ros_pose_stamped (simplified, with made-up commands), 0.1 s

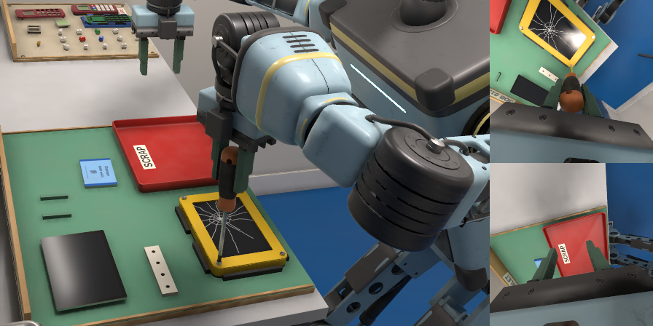R 417 -374 165, -1 -1 -100, -100 0 1, 56. L 433 74 195, -1 1 -100, -43 90 1, 34. Base. Camera 758 813 708, -36 -78 -52, -93 35 13
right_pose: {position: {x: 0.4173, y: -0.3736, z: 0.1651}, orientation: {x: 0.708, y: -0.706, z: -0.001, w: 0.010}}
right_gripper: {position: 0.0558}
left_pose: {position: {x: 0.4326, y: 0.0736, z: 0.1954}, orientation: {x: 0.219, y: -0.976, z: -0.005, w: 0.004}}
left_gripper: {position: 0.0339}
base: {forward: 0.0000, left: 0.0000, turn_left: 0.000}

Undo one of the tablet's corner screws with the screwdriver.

right_pose: {position: {x: 0.4175, y: -0.3735, z: 0.1648}, orientation: {x: 0.708, y: -0.706, z: 0.000, w: 0.010}}
left_pose: {position: {x: 0.4325, y: 0.0748, z: 0.1936}, orientation: {x: 0.483, y: -0.876, z: -0.008, w: 0.005}}
left_gripper: {position: 0.0006}
base: {forward: -0.0001, left: 0.0001, turn_left: 0.000}
